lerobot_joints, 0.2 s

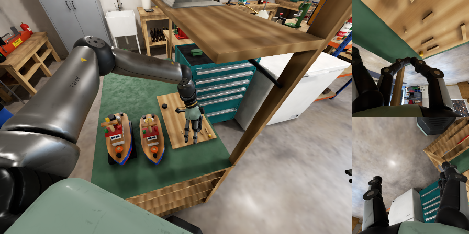R joints 1 131 10 126 -70 38 46, 379 -397 1179, 0 1 -100, 0 100 1, 126, tips 0 -75 145, 23 74 147, 0 74 147, -23 74 147. L joints 101 27 -121 86 -47 26 -31, 578 78 947, -8 -37 -92, 99 -11 -4, 0, tips 0 9 145, 23 -102 129, 0 -5 146, -23 -102 129. Torso joints 785. Base. Head 22 47. Camera 129 28 1511, 63 25 -74, 37 -93 0
{"right_j1.pos": 1.1, "right_j2.pos": 130.5, "right_j3.pos": 9.6, "right_j4.pos": 126.0, "right_j5.pos": -70.0, "right_j6.pos": 37.8, "right_j7.pos": 46.1, "right_grip.pos": 100, "right_thumb_x.pos": 0.0, "right_thumb_y.pos": -75.3, "right_thumb_z.pos": 145.1, "right_index_x.pos": 23.0, "right_index_y.pos": 73.7, "right_index_z.pos": 146.7, "right_middle_x.pos": 0.0, "right_middle_y.pos": 73.7, "right_middle_z.pos": 146.7, "right_ring_x.pos": -23.0, "right_ring_y.pos": 73.7, "right_ring_z.pos": 146.7, "left_j1.pos": 101.0, "left_j2.pos": 27.0, "left_j3.pos": -120.6, "left_j4.pos": 85.9, "left_j5.pos": -46.9, "left_j6.pos": 26.2, "left_j7.pos": -31.1, "left_grip.pos": 0, "left_thumb_x.pos": 0.0, "left_thumb_y.pos": 8.6, "left_thumb_z.pos": 145.0, "left_index_x.pos": 23.0, "left_index_y.pos": -102.2, "left_index_z.pos": 129.4, "left_middle_x.pos": 0.0, "left_middle_y.pos": -5.2, "left_middle_z.pos": 146.4, "left_ring_x.pos": -23.0, "left_ring_y.pos": -102.3, "left_ring_z.pos": 129.5, "t1.pos": 785.1, "forward.pos": 0.0, "left.pos": 0.0, "turn_left.pos": 0.0, "pan.pos": 21.6, "tilt.pos": 47.4}

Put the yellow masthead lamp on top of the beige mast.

{"right_j1.pos": 1.0, "right_j2.pos": 130.5, "right_j3.pos": 9.5, "right_j4.pos": 125.9, "right_j5.pos": -70.0, "right_j6.pos": 37.7, "right_j7.pos": 46.0, "right_grip.pos": 100, "right_thumb_x.pos": 0.0, "right_thumb_y.pos": -75.3, "right_thumb_z.pos": 145.1, "right_index_x.pos": 23.0, "right_index_y.pos": 73.6, "right_index_z.pos": 146.8, "right_middle_x.pos": 0.0, "right_middle_y.pos": 73.6, "right_middle_z.pos": 146.8, "right_ring_x.pos": -23.0, "right_ring_y.pos": 73.6, "right_ring_z.pos": 146.8, "left_j1.pos": 101.1, "left_j2.pos": 26.2, "left_j3.pos": -120.8, "left_j4.pos": 85.0, "left_j5.pos": -47.1, "left_j6.pos": 27.0, "left_j7.pos": -32.0, "left_grip.pos": 0, "left_thumb_x.pos": 0.0, "left_thumb_y.pos": 3.6, "left_thumb_z.pos": 142.0, "left_index_x.pos": 23.0, "left_index_y.pos": -96.4, "left_index_z.pos": 134.0, "left_middle_x.pos": 0.0, "left_middle_y.pos": 4.8, "left_middle_z.pos": 141.4, "left_ring_x.pos": -23.0, "left_ring_y.pos": -96.4, "left_ring_z.pos": 134.3, "t1.pos": 785.1, "forward.pos": -0.1, "left.pos": 0.2, "turn_left.pos": 0.0, "pan.pos": 21.6, "tilt.pos": 47.4}
